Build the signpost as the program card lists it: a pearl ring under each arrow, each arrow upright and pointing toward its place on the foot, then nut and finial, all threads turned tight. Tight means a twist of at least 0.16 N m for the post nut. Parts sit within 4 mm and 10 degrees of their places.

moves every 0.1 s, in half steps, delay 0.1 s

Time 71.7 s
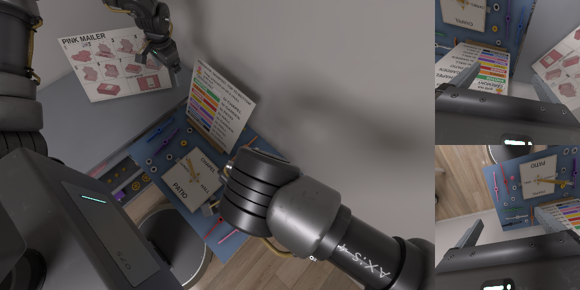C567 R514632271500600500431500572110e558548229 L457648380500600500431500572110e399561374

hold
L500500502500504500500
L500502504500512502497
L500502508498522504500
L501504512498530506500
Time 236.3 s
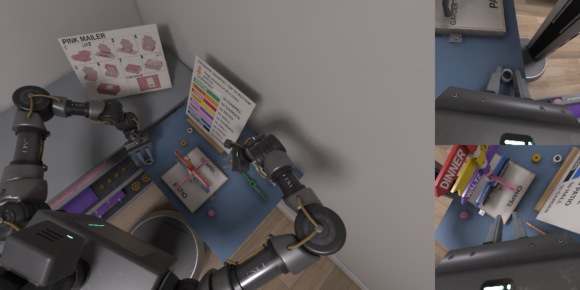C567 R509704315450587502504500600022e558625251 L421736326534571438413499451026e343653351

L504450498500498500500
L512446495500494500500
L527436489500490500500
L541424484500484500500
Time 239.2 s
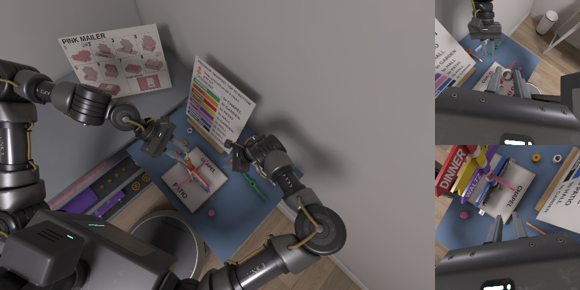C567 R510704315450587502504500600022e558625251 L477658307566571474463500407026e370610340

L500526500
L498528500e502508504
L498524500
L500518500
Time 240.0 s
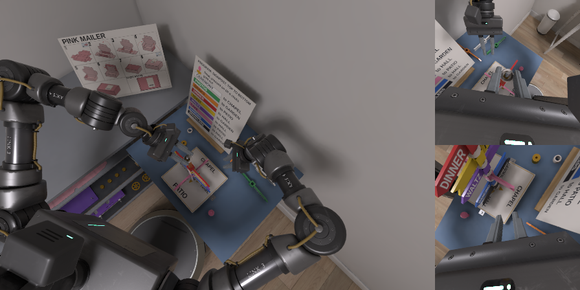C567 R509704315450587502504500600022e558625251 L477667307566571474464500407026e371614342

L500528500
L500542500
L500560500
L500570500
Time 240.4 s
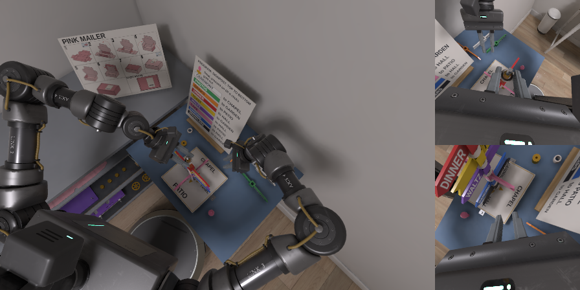C567 R510704315450587502504500600022e558625251 L477674307566571474464500407026e372619345

L500566498
L498550498
L498534500
L500522500
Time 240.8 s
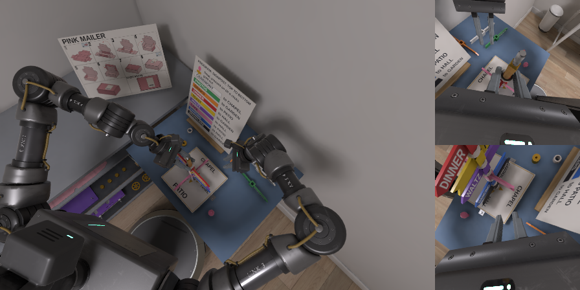C567 R510704315450587502504500600022e558625251 L477686307566571474464500407026e374627347

L500512500
L500504498500500500518
hold
hold
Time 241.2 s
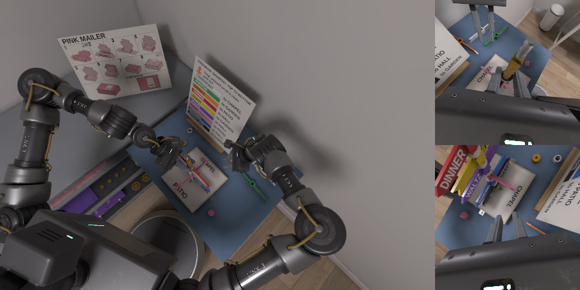C567 R510704315450587502504500600022e558625251 L477688307566571474464500407036e374628348

L500500500
hold
hold
R500498502500508500500 L488488505
R502498506500516500500 L475476511e468478496
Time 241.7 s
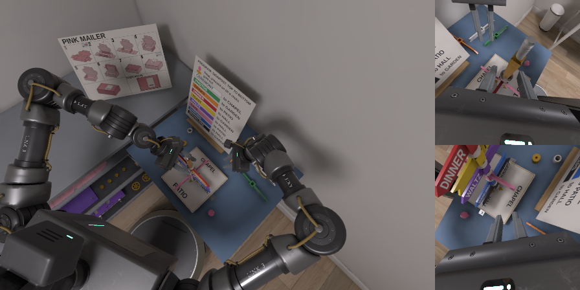C567 R510703315450587503506500600022e558625251 L477688307566571474464500407044e373628348

R504496508500524500500 L467468516
R503494510500532502500 L463468520
R505494512502536502500 L458476528
R505496512502538502500 L454482540
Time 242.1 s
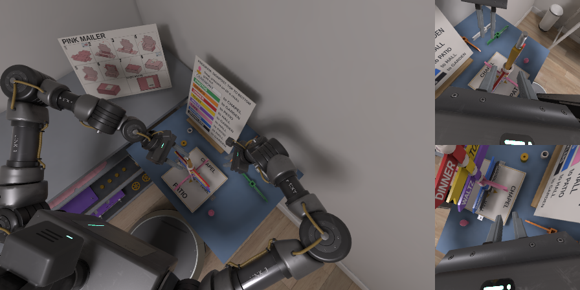C567 R510703317451586514527500596022e561627247 L469682311566571474464500407044e363624347

R505498514500538500500 L443490553
R505500514500540500500 L432496567
R505500514502540502500 L428500574
R505502512502538502500 L428500574e420510490
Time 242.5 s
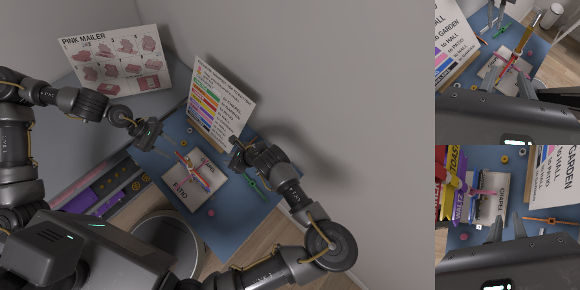C567 R511702320456586527553500585022e564630243 L456680324566570474464500407044e347627347

R507504512500538502500 L430498574
R507504512500538500497 L430498572
R507506512502540500500 L428500574
R507508512502540500500 L428498574
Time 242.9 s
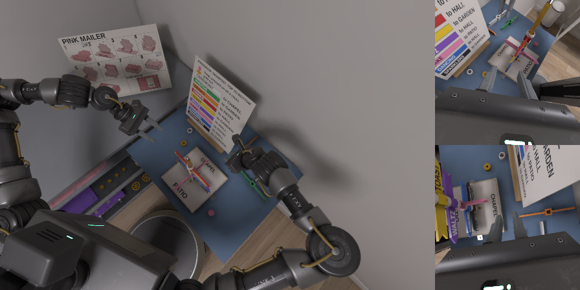C567 R513703323465585539574500567019e565632241 L441680339566570474464500407044e332629344

R507508510502540502500e498498500 L434498569
R509510511502538500500 L443498559
R509510511502538500500 L458500546
R509512511502538500500 L470500532e486492491
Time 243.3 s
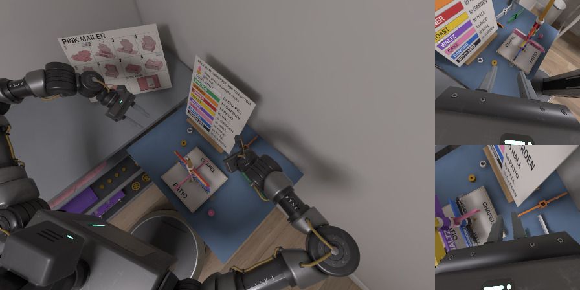C567 R515705325476584548590500544019e565631242 L429680351566570474464500407044e324631341

R509514511502540500500 L485500517e494492496
R509514511500540500500
R510514509500538500500
R507516510502538500500
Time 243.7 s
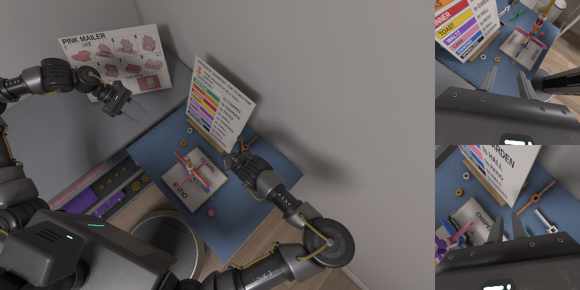C567 R517708327490584553598500518019e563631247 L427680354566571474464500407044e323630340

R510518509502538500500
R510518509502540500500
R510520509502540500500
R510520509502540498500
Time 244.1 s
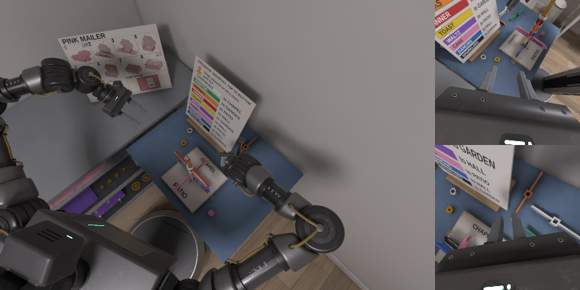C567 R519712329505583555599500490019e558631254 L427680353566571474464500407044e323630340

R510522507500540498500
R510524507500538500497e459492550
R510526507502538500500
R510524507502540498497
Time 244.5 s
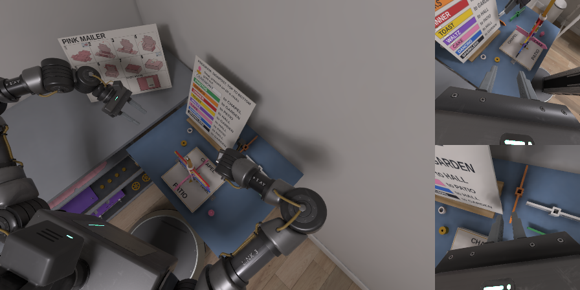C567 R521717331521583552593500463016e551630264 L427680354566571474464500407044e323630340

R510528507502540498500
R510528505500538498500
R510530505500538500500
R506526504502534500500
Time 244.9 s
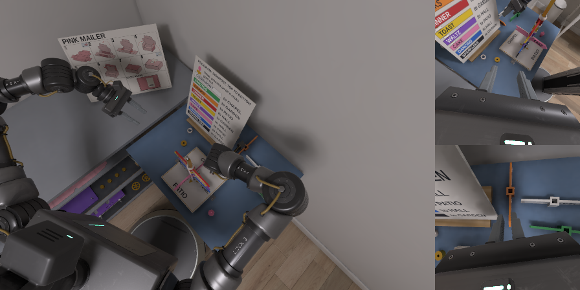C567 R523723332535582545579500439016e542633274 L427680354566571474464500407044e323630340

R504520502502526500500
R504514500500518498500
R504508500
R500504500500504500500
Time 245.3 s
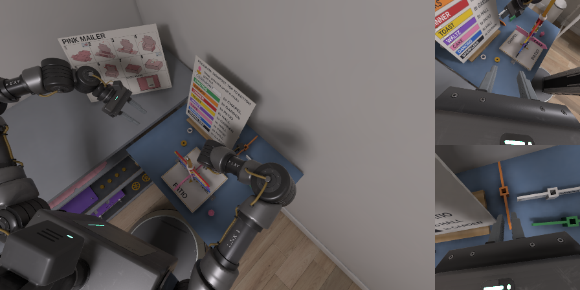C567 R523726332541582540570500429016e537635279 L427680354566571474464500407044e323630340

hold
hold
R500514500
R500528500
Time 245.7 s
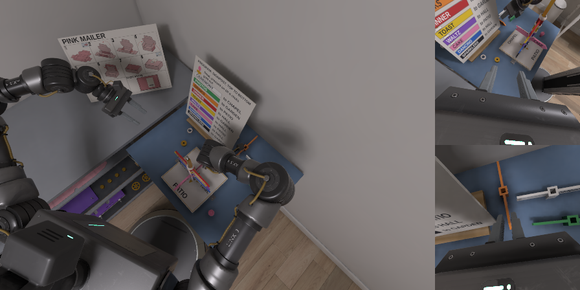C567 R523727332541582540569500428016e537636279 L427680353566571474464500407044e323630340

R502540498
R502540500 L500500500
R500536500
R500530500
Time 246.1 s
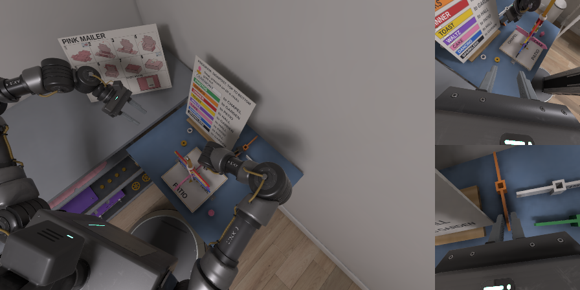C567 R524735332541582540569500428016e537642281 L427680354566571474464500407044e323630340

R498518498
hold
R500500500
hold
R500500500500500500484
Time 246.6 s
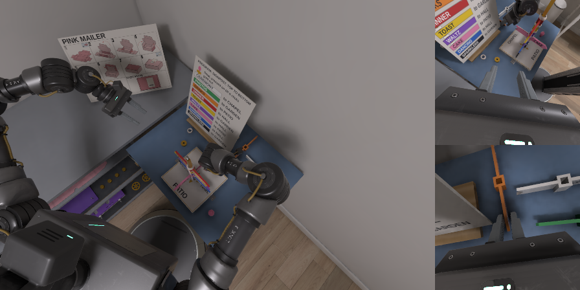C567 R523737332541582540570500428016e537644281 L427680353566571474464500407044e323630340

hold
hold
hold
R500490500e496484500
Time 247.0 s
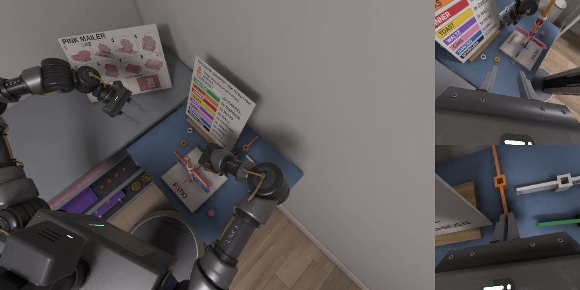C567 R523738332541582540570500428005e537644281 L427680354566571474464500407044e323630340

R500474500e498474496
R500458498
R500452494
R499444490e497446488
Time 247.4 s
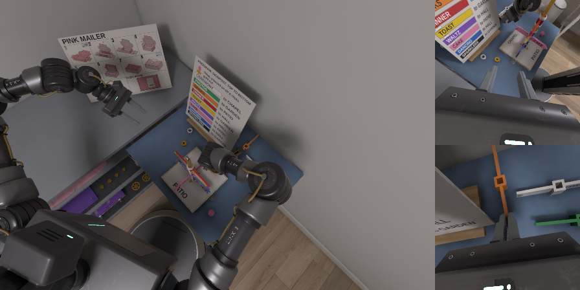C567 R523730332541582540570500428005e537638280 L427680354566571474464500407044e323630340

R497434480e489426483
R493422472e489418475
R490410463e486408467
R486404461e480398459
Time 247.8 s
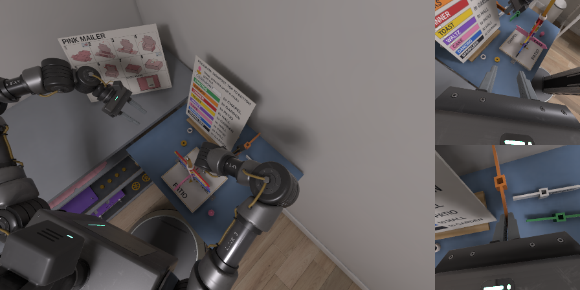C567 R522715327541582540570500428005e535622275 L427680354566571474464500407044e323630340

R482402461498500500500e478402455
R472402462e466402452
R464402466498500502500e456402452
R453406473498502502500e452412453
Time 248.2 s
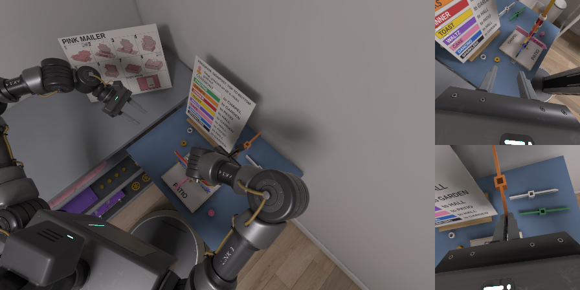C567 R517695319541582540570500428005e529601265 L427680354566571474464500407044e323630340

R445408481498502502500e452428459
R436412491498500502500e444436467
R430418502e424432468
R423424514e415440475
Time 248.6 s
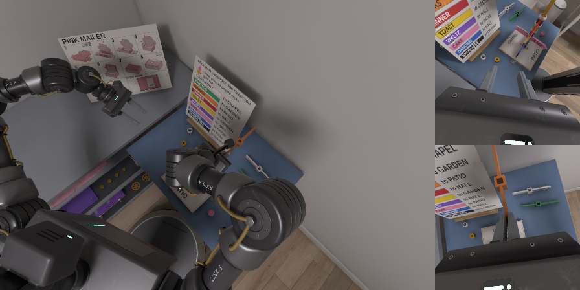C567 R505677316540583539570500428005e517587257 L427680354566571474464500407044e323630340

R419430522e417458488
R414438532e420474502
R414448537502498498500e415484512
R418456542e417492516
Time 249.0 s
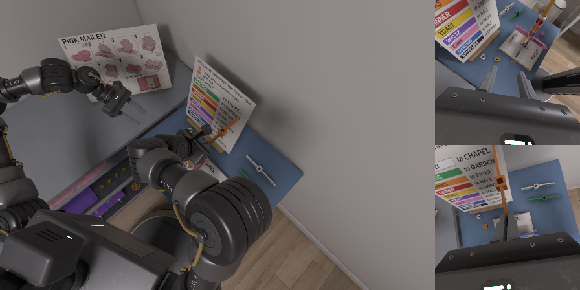C567 R487664322540583539570500428005e499580257 L427680353566571474464500407044e323630340

R424464542502500498500e421498518
R434472537e431502516
R450480529
R471488518
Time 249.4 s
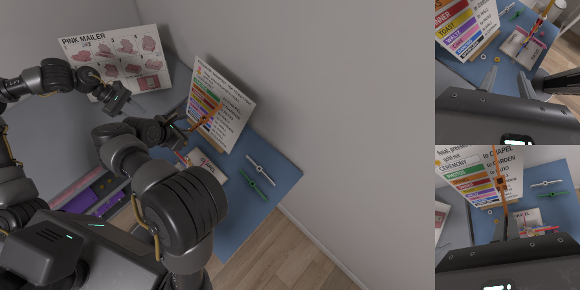C567 R473658329541582539570500428005e485580260 L427680354566571474464500407044e323630340

R490494507502500500500
hold
hold
hold
